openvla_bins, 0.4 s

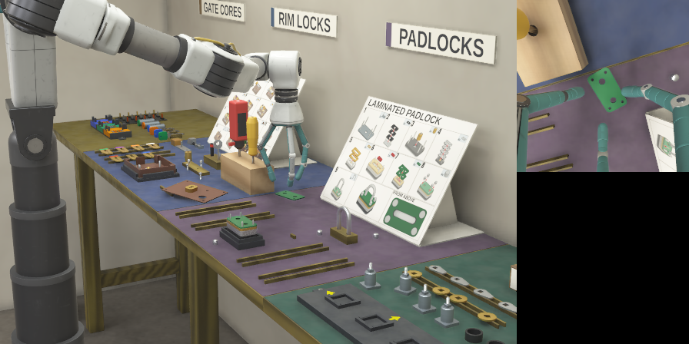R 74 16 2127, 2 97 26, 94 7 -34, 61, tips 0 -37 200, 32 18 200, -32 19 200. Base. Camera 628, -1 -96 -26

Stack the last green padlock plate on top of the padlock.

128 138 131 128 127 130 89 128 128 128 128 128 128 128 128 128 128 128 128
